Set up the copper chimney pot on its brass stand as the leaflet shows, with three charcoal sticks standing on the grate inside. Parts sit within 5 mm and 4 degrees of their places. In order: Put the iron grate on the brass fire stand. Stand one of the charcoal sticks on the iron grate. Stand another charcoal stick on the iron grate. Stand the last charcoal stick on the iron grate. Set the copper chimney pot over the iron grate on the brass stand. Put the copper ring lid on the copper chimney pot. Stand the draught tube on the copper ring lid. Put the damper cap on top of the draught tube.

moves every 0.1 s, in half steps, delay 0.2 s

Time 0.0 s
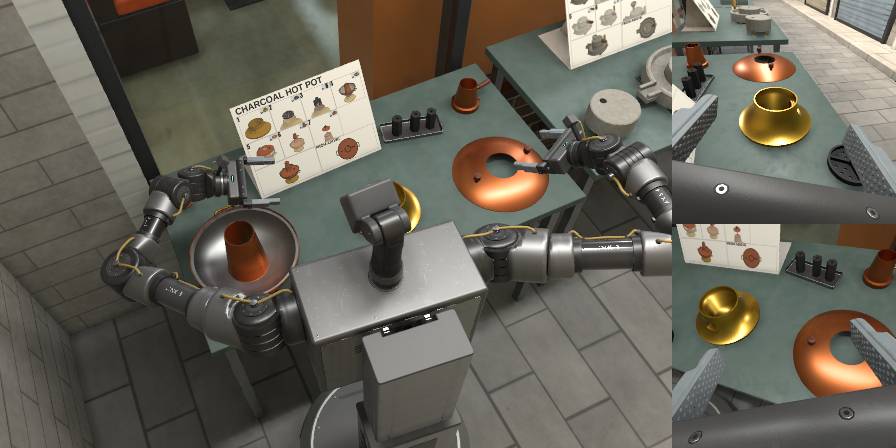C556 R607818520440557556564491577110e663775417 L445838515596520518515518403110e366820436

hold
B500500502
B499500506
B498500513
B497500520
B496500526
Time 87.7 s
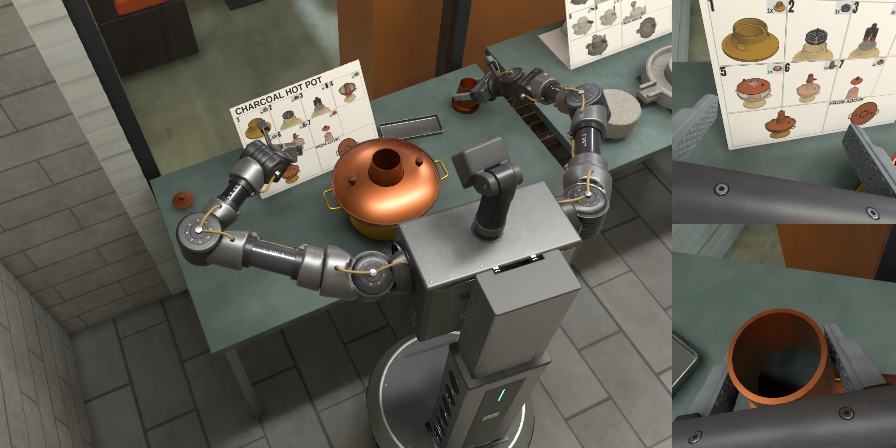C556 R586890646435558548559500581068e653822558 L443841547492563577599500511109e412796444

R500444500
R502454499
R500470500
R500486500
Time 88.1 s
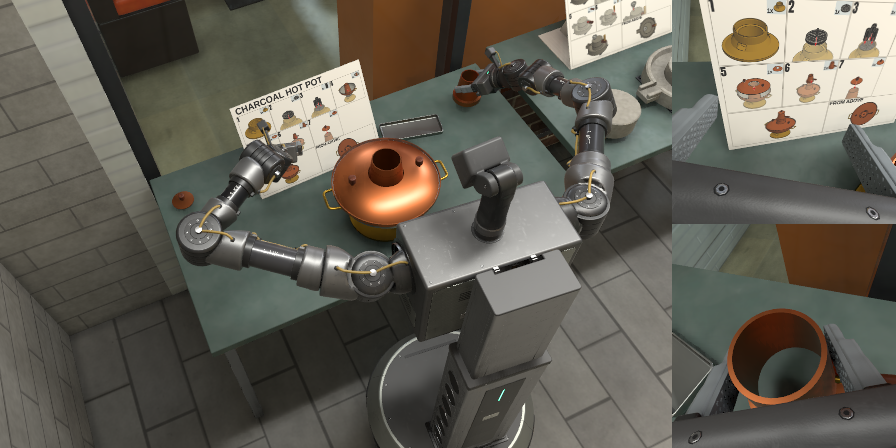C556 R586880646434558548559500581068e656816558 L443841547492563577599500511109e412796444

hold
hold
R492480488
R485460476500502500500
R472440456500504500500
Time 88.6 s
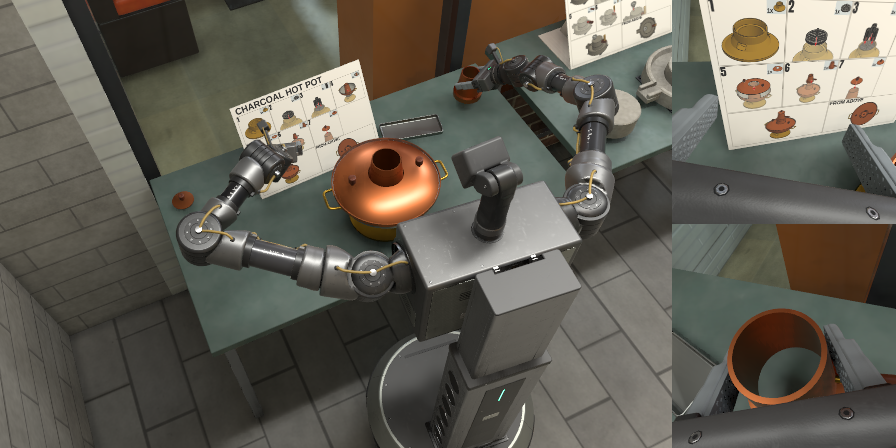C556 R586879646434558548559500581068e657814558 L443841547492563577599500511109e412796444

R460432438500504500500e529438486
R450430425500504500500e525440487
R448430422499506498500e517442486
R447436420499506498500e510452489
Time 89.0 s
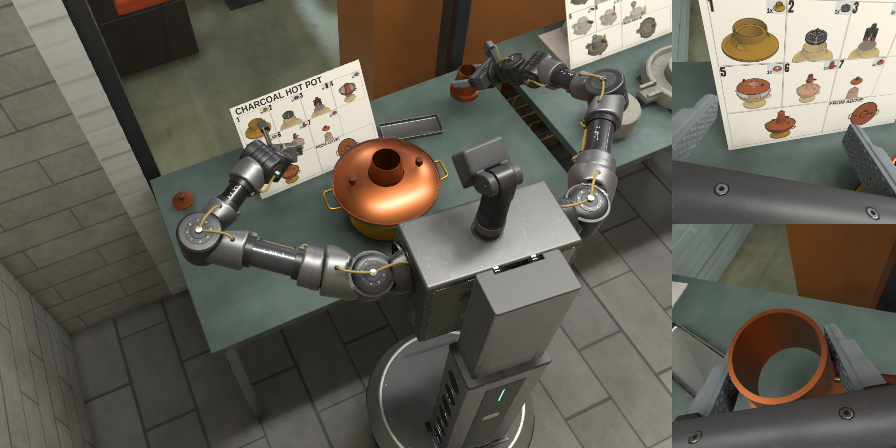C556 R579867637436558550561500579068e662803555 L443841547492563577599500511109e412796444

R447438420500506500500e502454492
R446440418500506500500e494456494
R446442418500506500500e483452496
R445444417500506500500e475448497
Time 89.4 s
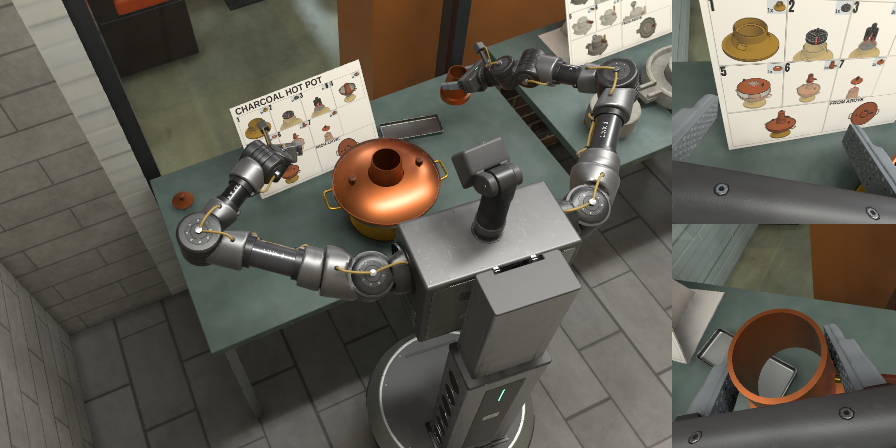C556 R569854621438558553565500576068e663794553 L443841547492563577599500511109e412796444

R445446417500506500500
R443446415500506500500
R442450413499506498500
R441450412499506498500
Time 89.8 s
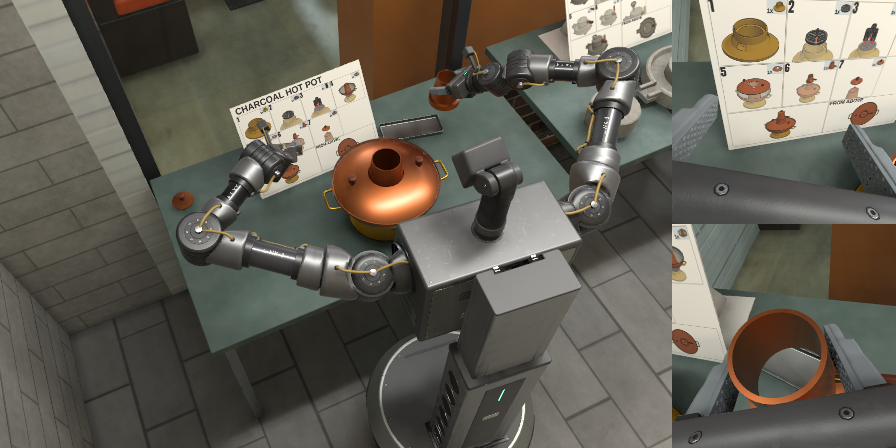C556 R558843604441558556569500573068e657784553 L443841547492563577599500511109e412796444

R442454413499506498500e421426488
R442456413500506500500e412422480
R440460410500506500500e399420472
R440464410500508500500
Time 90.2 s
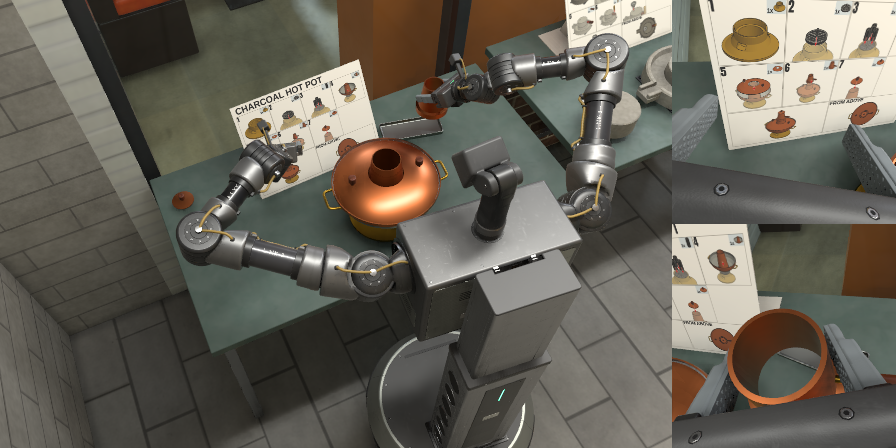C556 R548835589443558558571500570068e647774552 L443841547492563577599500511109e412796444

R439464408500508500500
R442466409500508500500
R441472407500508500500
R441476407500508500500e386438421
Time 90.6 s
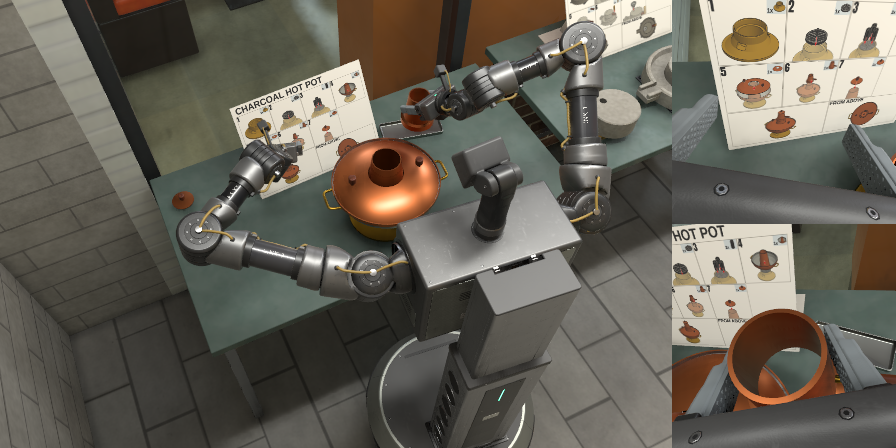C556 R534826569446558561575500566068e620755542 L443841547492563577599500511109e412796444

R441480407499508498500e389446412
R443486406499508498500e393456410
R446496411500506500500e400472414
R460510433500504500500e421490436
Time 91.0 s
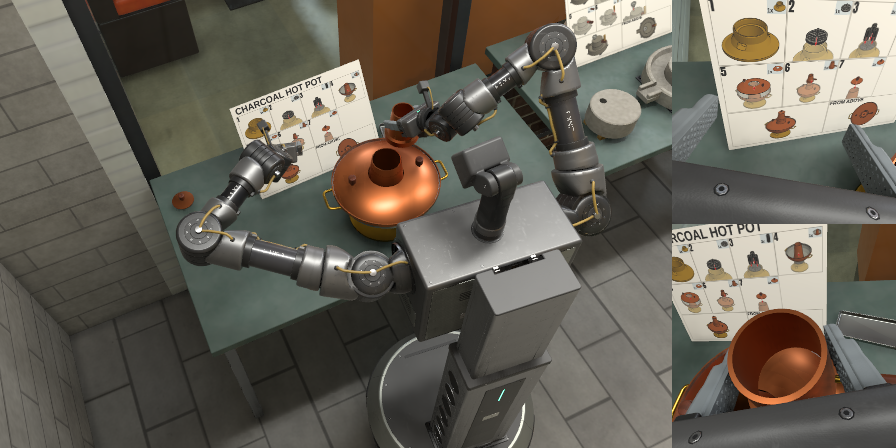C556 R522822550450559564579500562068e598744526 L443841547492563577599500511109e412796444

R476522458500504500500
R489516483
hold
hold
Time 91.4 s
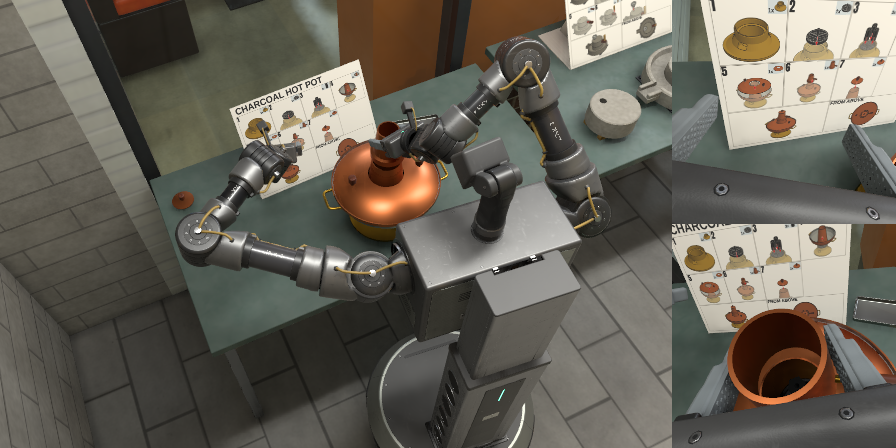C556 R515824538452558566581500559068e585743516 L443841547492563577599500511109e412796444

R502500499
hold
R502506499
R503514501
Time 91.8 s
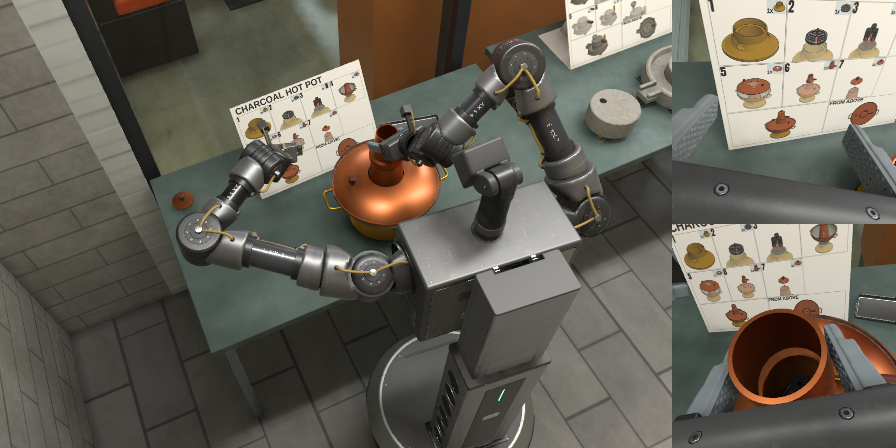C556 R515825538452558566581500559068e585743516 L443841547492563577599500511109e412796444

R503522501
R500526500
R500524500
R502518499
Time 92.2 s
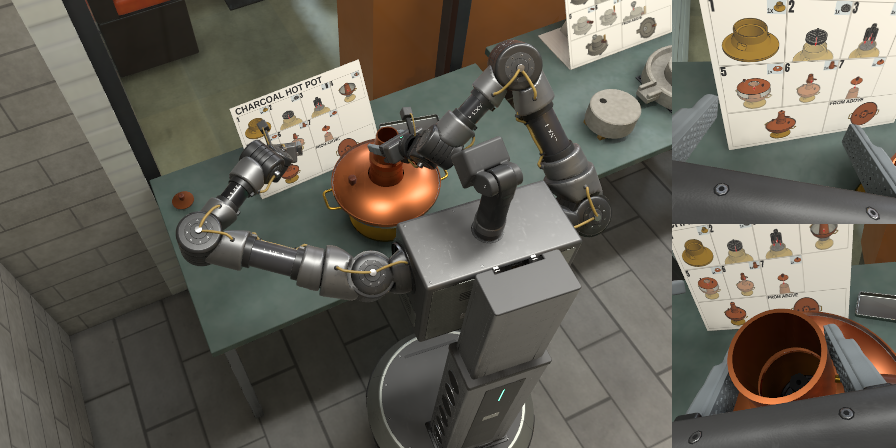C556 R515828538452558565581500559068e583745517 L443841547492563577599500511109e412796444

R502512499
R502506499
R500504500500500500518
hold
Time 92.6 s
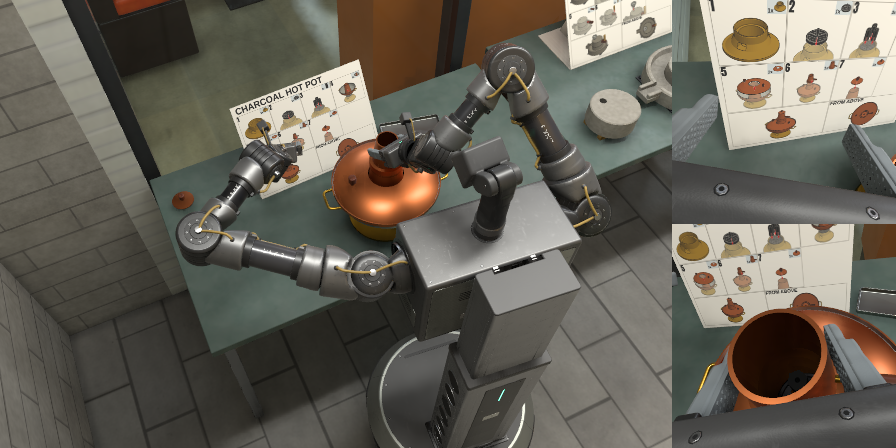C556 R515832538452558566581500559068e581747518 L443841547492563577599500511109e412796444

hold
hold
hold
hold
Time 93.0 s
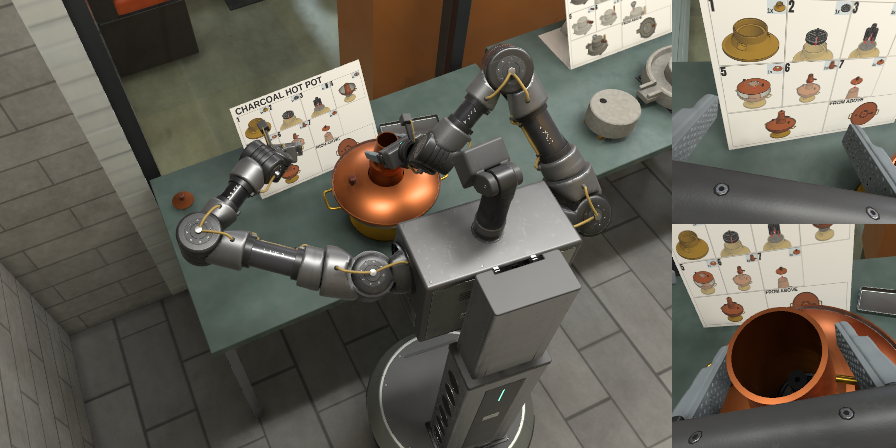C556 R515832538452558566581500559086e580747518 L443841547492563577599500511109e412796444

R509482492 L481510500500496500460
R514464484 L460524500500492500460
R519448474 L432542498502486499460
R521442470 L414550495503482501460
R524438471 L404558495503480501460
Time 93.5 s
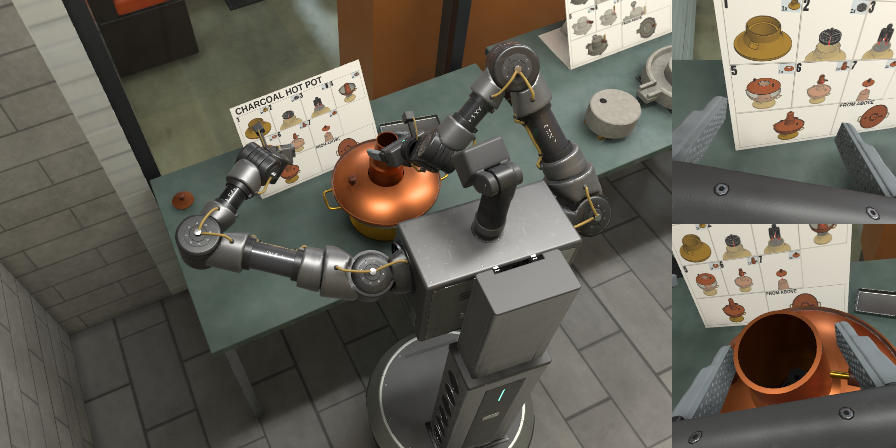C556 R517826535452558566581500559086e584743515 L436845547488563577599500516081e411799441

R528436477497498499524e560456476 L402558496501480502471
R540430496495496496500e590462500 L401558494501480502500
R552424514494492494500e617474527 L403556493503480501500
R563424531492488495500e638488545 L400556492503478501500
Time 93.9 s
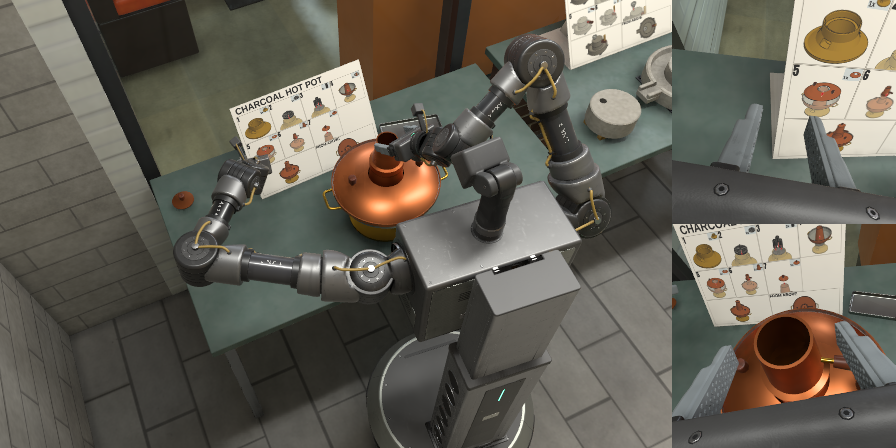C556 R523813531452560564580500560100e596734511 L416857546477562575596500529037e410806436

R565430539492486495500 L402556491503478501500
R569434541494482494500 L402554491501478502500
R568440540495482496500 L401556490501478502500e499518506
R557452530496484498500 L399556491502478503500e499514513
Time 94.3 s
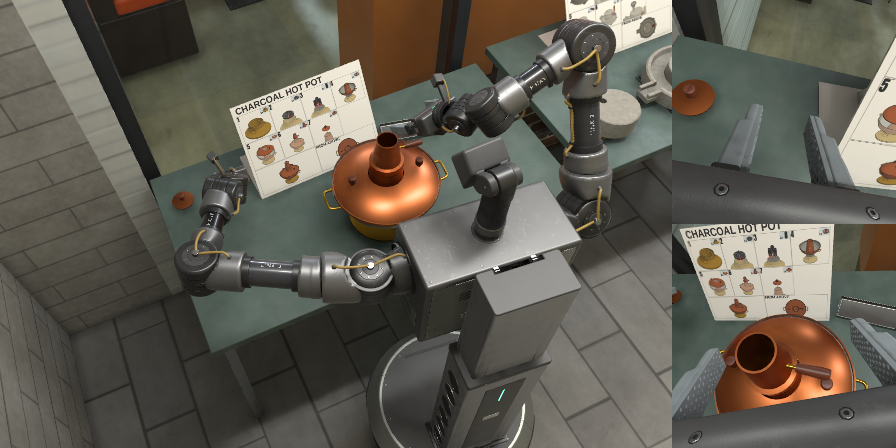C556 R536799538448564557574500568110e624733520 L396868545466561571590500543037e409811434

R542468521499488498500 L402558491504480502500
R521484510 L404560495503480501500
R505494504499498498500 L411560498503480501500
R497498499 L432552505501482502500
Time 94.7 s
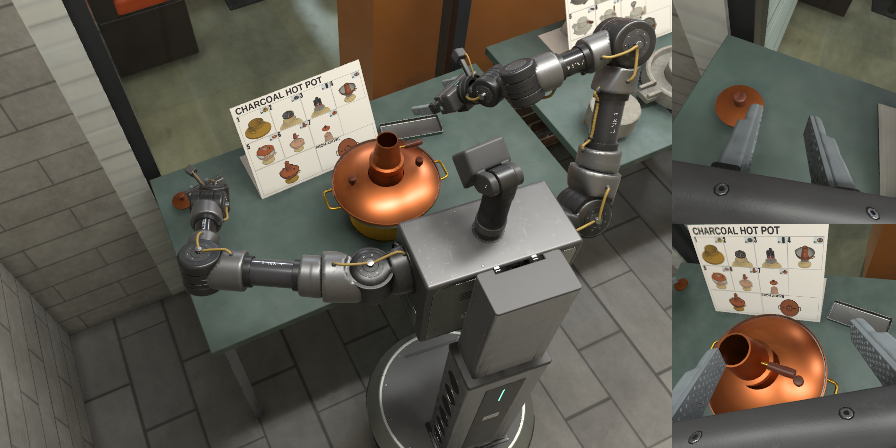C556 R545791542444566551567500574110e641737524 L376880543456560566583500556037e410815437

L456540509501488502500
L482520509501494502500
hold
hold
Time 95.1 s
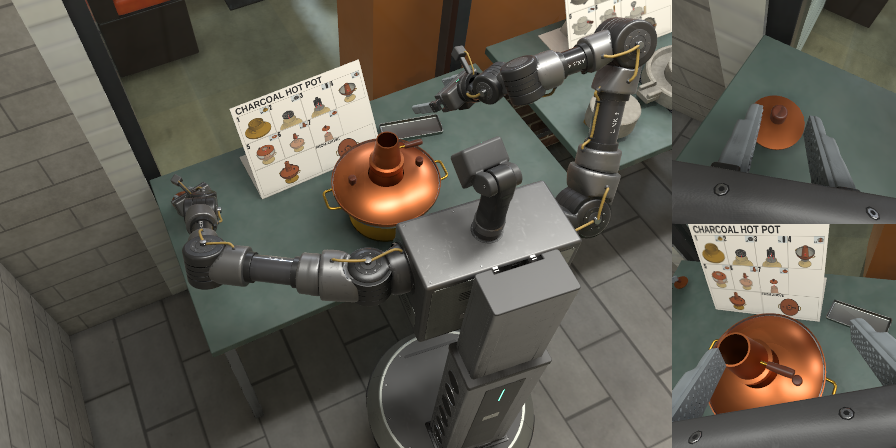C556 R544791542445566550567500574110e641737524 L366888544450559563578500562037e410819443

L500498500
hold
hold
hold
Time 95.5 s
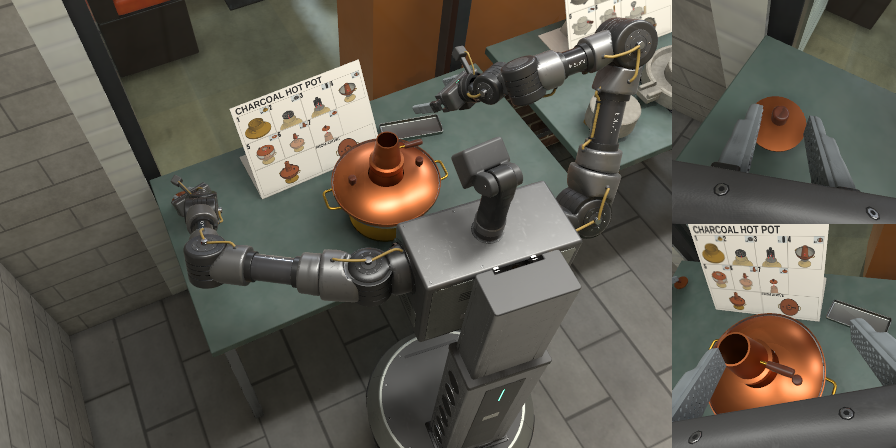C556 R545791542445566550567500574110e641737524 L366889544449559563578500563037e411819444

L499498503
hold
hold
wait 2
L494516509
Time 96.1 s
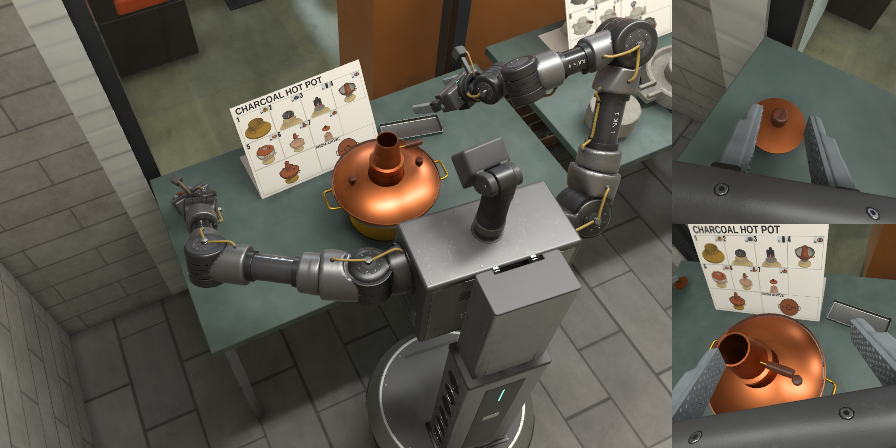C556 R545791542445566550567500574110e641737524 L366888545449559563578500563037e411819444

L486534516
L482544523499500498500
L481540522
L487528518
L492514510
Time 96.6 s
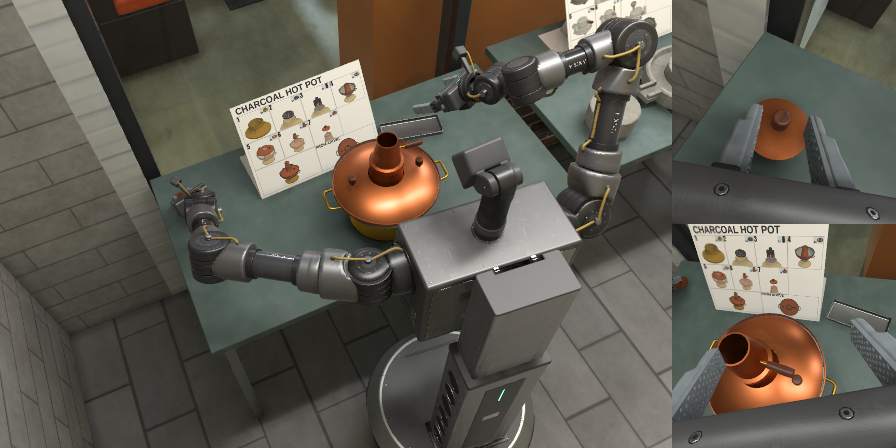C556 R544791542445566550567500574110e641737524 L363895548450560563578500563037e413824451

L498504504
hold
L500500500
L500500500500500500462
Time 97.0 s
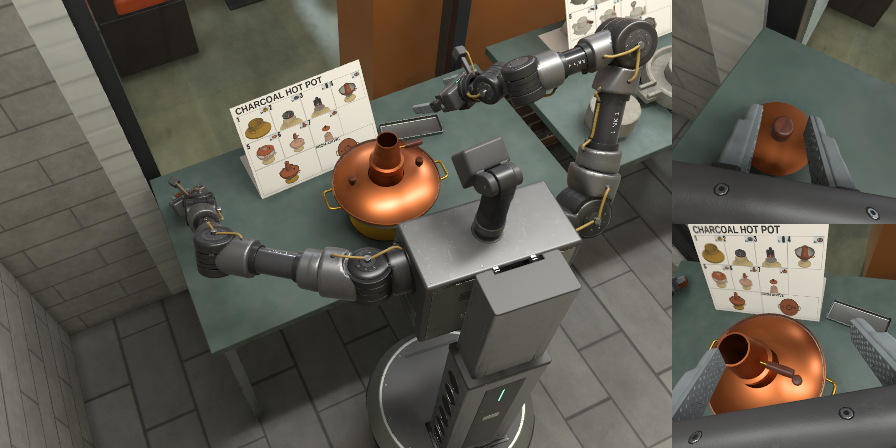C556 R545791542445566550567500574110e641737524 L361898550450560562578500563037e414825453

hold
hold
hold
hold
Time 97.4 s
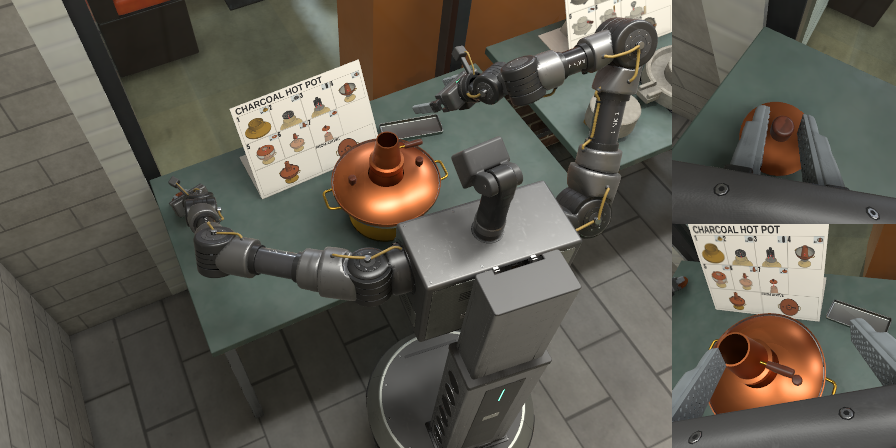C556 R545791542445566550567500574110e641737524 L361898550450560562578500563017e414825453

hold
L500492500
L500480500
L500462500
L502450499
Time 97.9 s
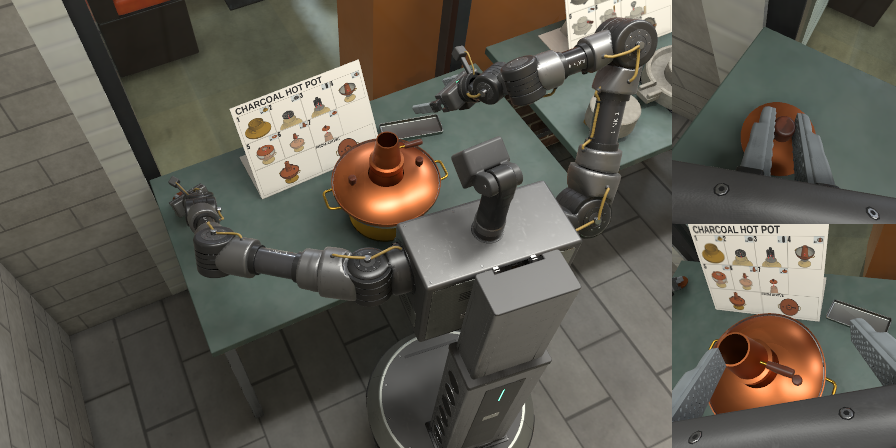C556 R544791542445566550567500574110e641737524 L361897550450560562578500563016e414825453

L502448499
L499456498
L500472500
L500486500
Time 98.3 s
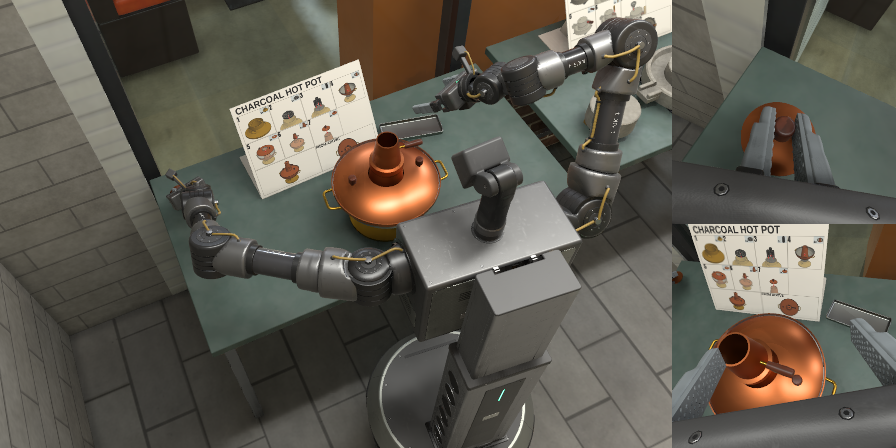C556 R545791542444566550567500574110e641737524 L362887550450560562578500563016e412820450

L500496500
hold
hold
hold
hold
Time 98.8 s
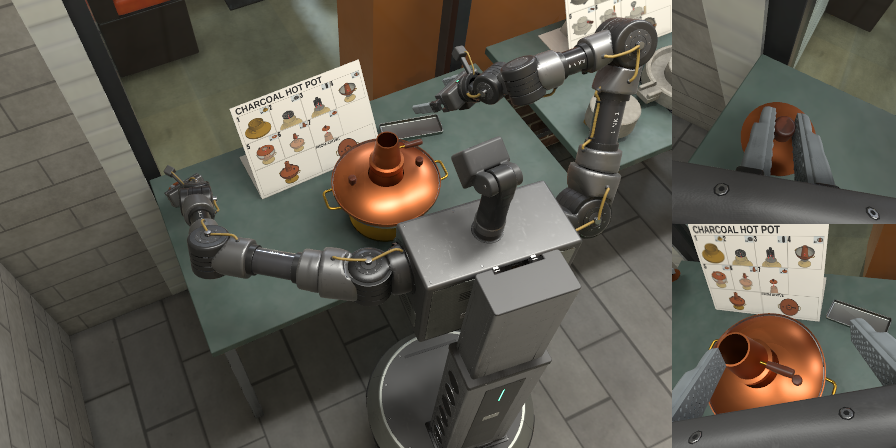C556 R545791542445566550567500574110e641737524 L361885550450560562578500563016e412819450

L514480500500504500500e497484488
L531458500500512500500e492470472
L556438495500520500500
L579430494500526500500
R502498499 L592426496500530500500
L599426496500532500500
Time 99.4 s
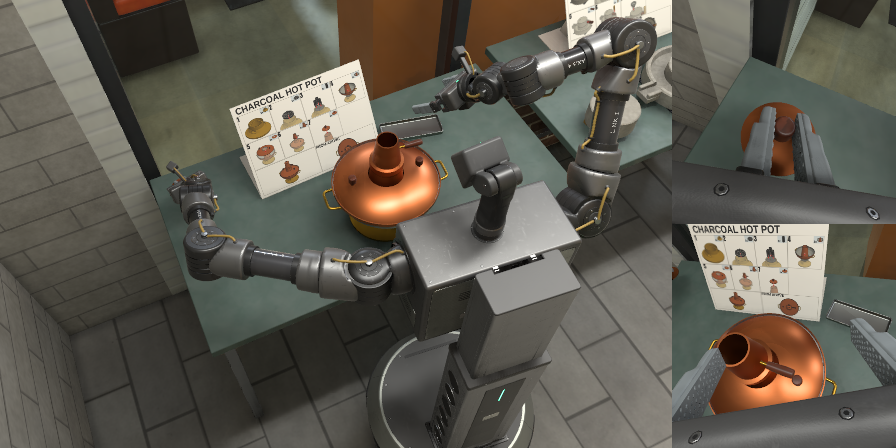C556 R544791542445566550567500574110e641737524 L369877549456560567583500555016e410813442

L603430494502532499500
L604432493502532499500
L603434494499532498500
L604436495499532498500
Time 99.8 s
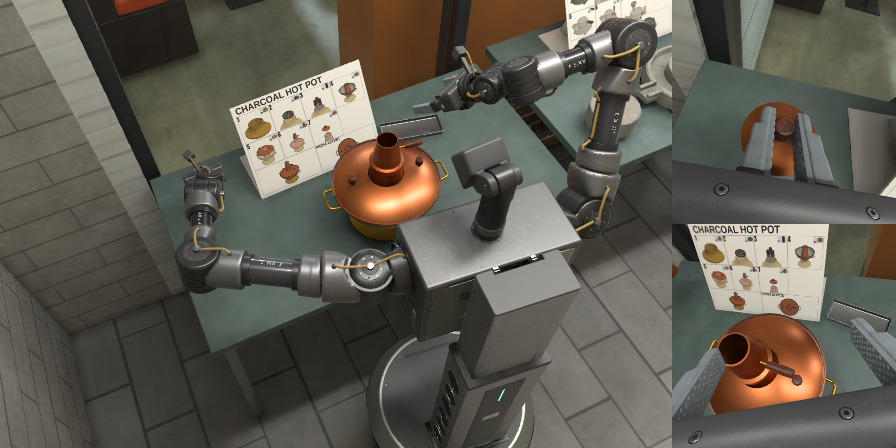C556 R545791542445566550567500574110e641737524 L387864548469559574592500539016e409810435

L606438494500532500500e501474487
L609438492500532500500e501476487
L609438492500532500500
L611440491499532498500
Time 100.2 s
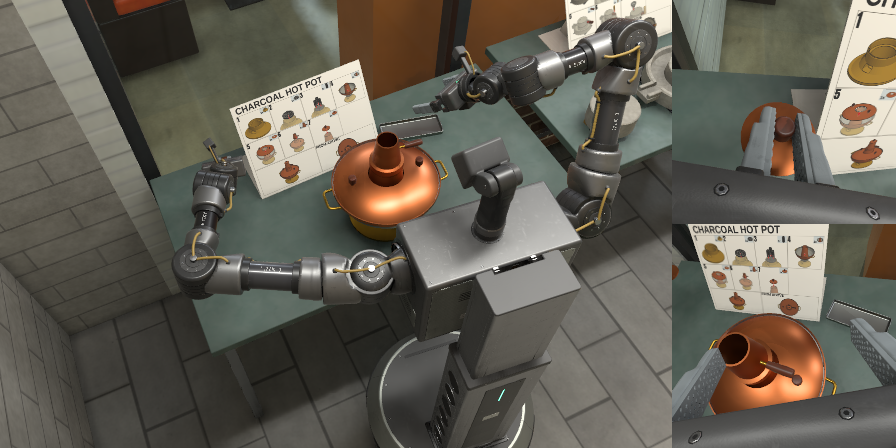C556 R545791542445566550567500574110e641738524 L410850546487559580599500516016e409805429

L611442491499532498500
L611444491500532500500
L612446493500532500500
L613446492500532500500
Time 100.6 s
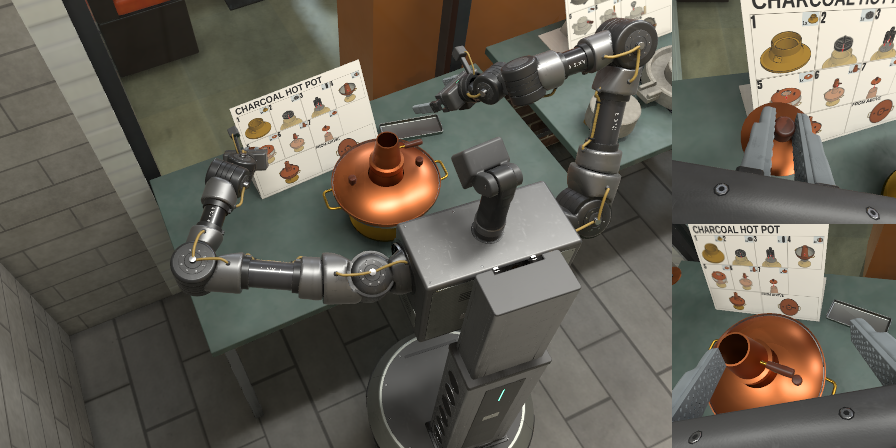C556 R545791542445566550567500574110e641737524 L432838544505559580600500494016e410801430

L615448491499532498500e507462526
L614452489499532498500
L614452489500532500500
L614454489500532500500
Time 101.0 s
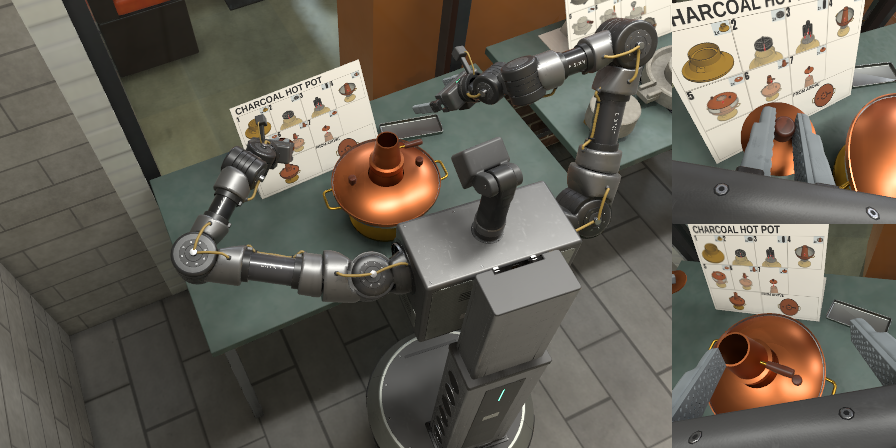C556 R545791542445566550567500574110e641737524 L454828542522559577596500473016e411795435

L617454490500532500500
L614458489500532500500
L618458489500532500500e521458551
L616462488500532500500e522458550
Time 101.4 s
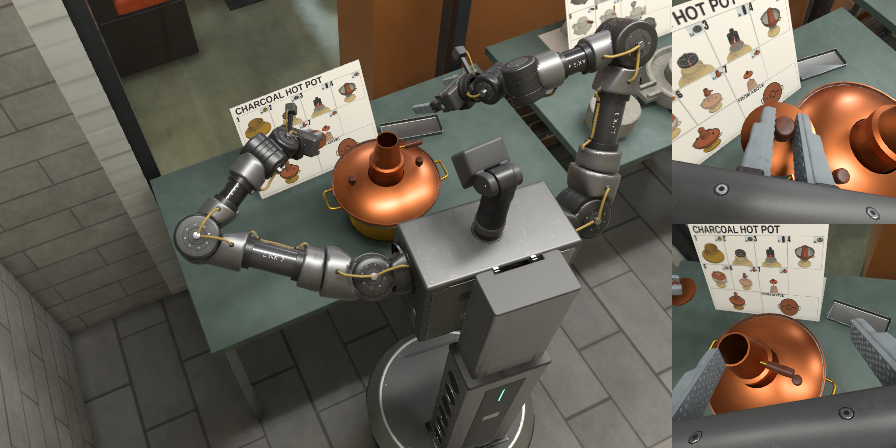C556 R545791542445566550567500574110e641737524 L477819540538559571588500453016e414788444

L616464488500532500500e528458555
L616470488499530498500e530464559
L615476486499528498500e535466563
L606486487500526500500e533474559
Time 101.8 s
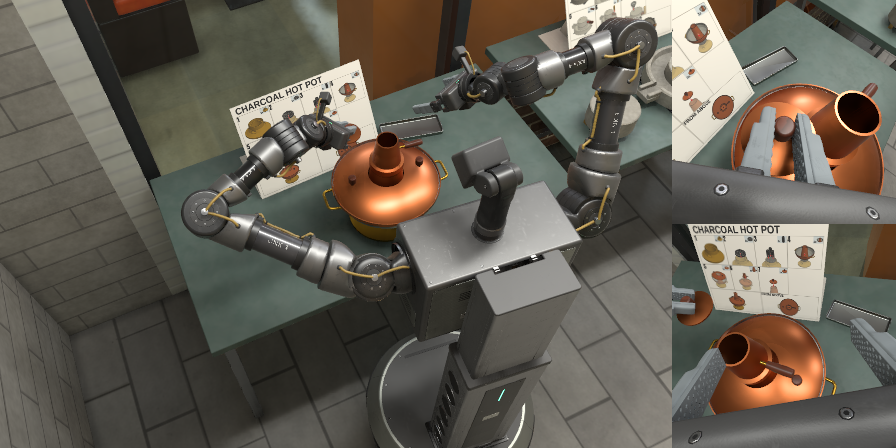C556 R545791542445566550567500574110e641737524 L500811537552560561576500434016e420779455

L579504490502522499500e526488548
L546516494502514499500e512504530
L518516498
L503506498500502500500
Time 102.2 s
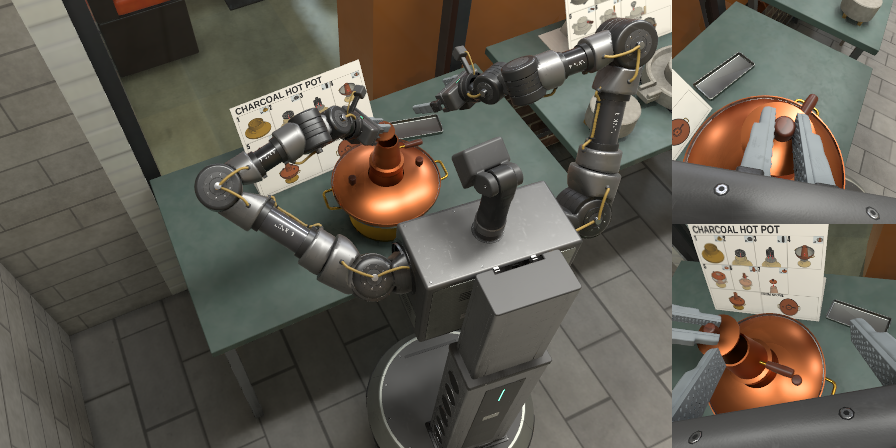C556 R545791542444566550567500574110e641737524 L519810535562560551564500423016e425776465

hold
hold
hold
L500514500
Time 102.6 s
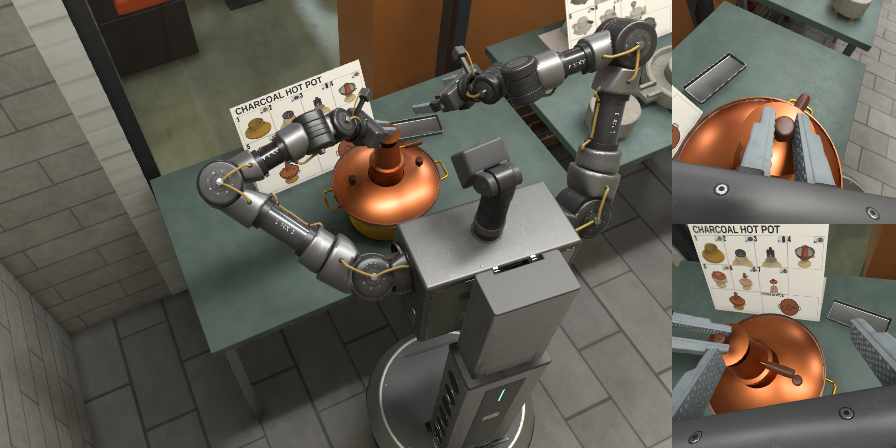C556 R545791542445566550567500574110e641737524 L521811535563560550562500422016e425777466

L499528498497502499500
L499528498
L499518498
L500510500
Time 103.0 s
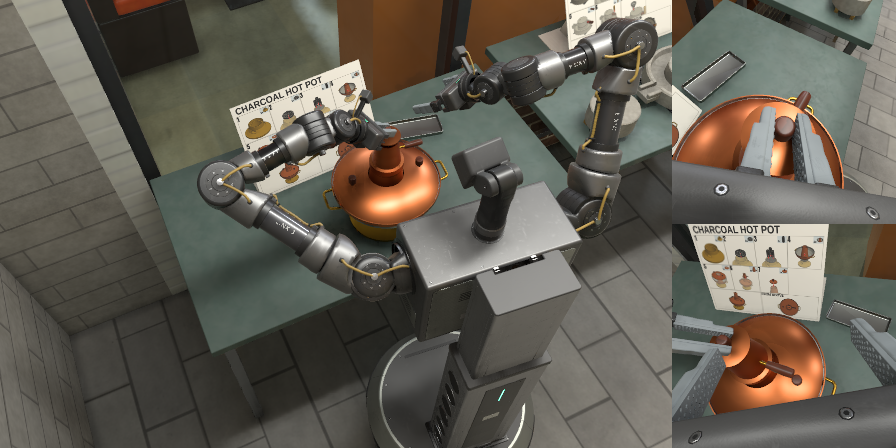C556 R545791542445566550567500574110e641737524 L521815535563560549562499421016e424779467

L502506499501500502516
hold
hold
hold
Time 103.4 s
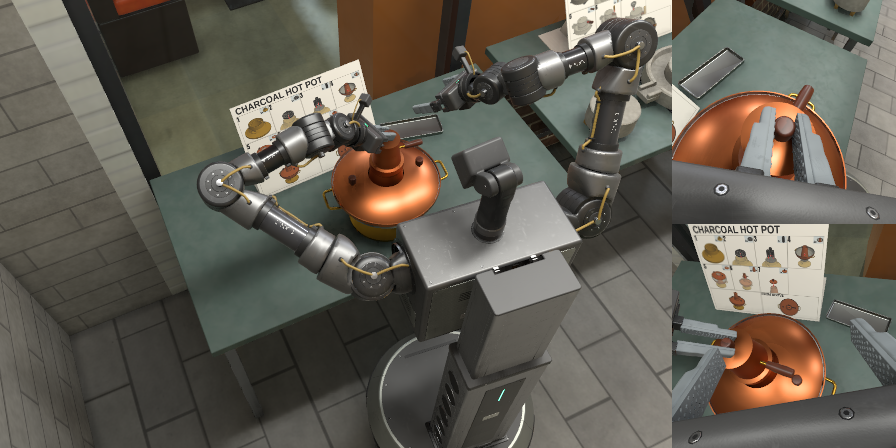C556 R545791542444566550567500574110e641737524 L521816535563560549562500421017e424780467

hold
hold
hold
L495480496
L487462491
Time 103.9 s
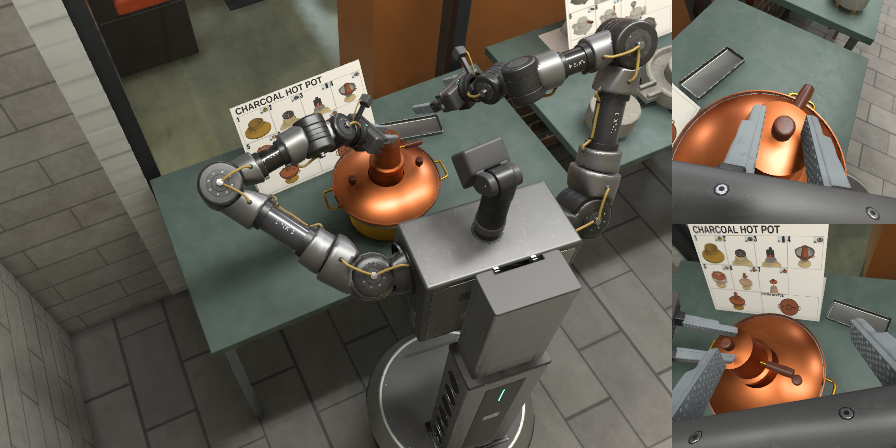C556 R545791542445566550567500574110e641737524 L521817535563560549562500421032e424780467

L475450487500496500500
L464454488498492501500
L437470490498486501500e482492445
L410490493497480502540e474506433
